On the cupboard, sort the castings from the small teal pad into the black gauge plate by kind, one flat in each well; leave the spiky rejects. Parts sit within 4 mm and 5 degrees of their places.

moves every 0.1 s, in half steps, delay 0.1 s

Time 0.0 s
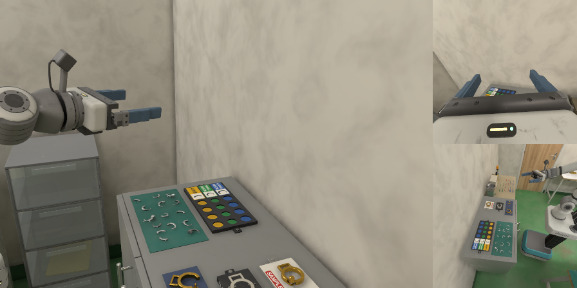C520 R465543421569507572572511431110e342495370

hold
B504500500
B514500500
B526500500
B533500500
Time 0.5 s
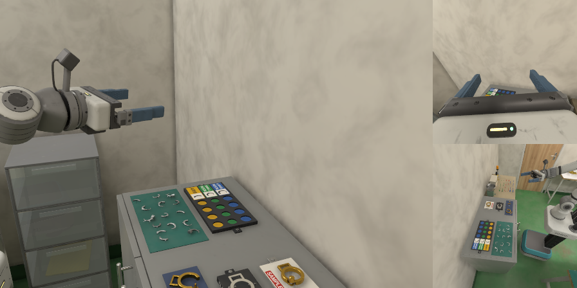C520 R467543421569507572572511431110e344495370

B532500500
B523500500
B511500500
hold
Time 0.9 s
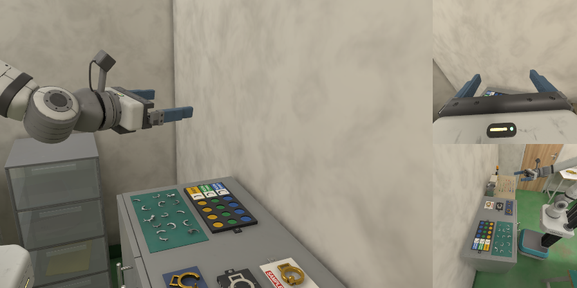C520 R479543424569507572572512431110e356495373

hold
hold
R501502501
R496512510496498502500
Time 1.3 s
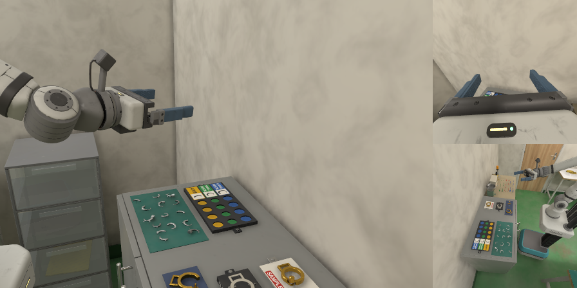C520 R479543424569507572572512431110e356495373

R492526520490496508500
R488550537482492514500
R484568550477490517500
R480580560473488518500
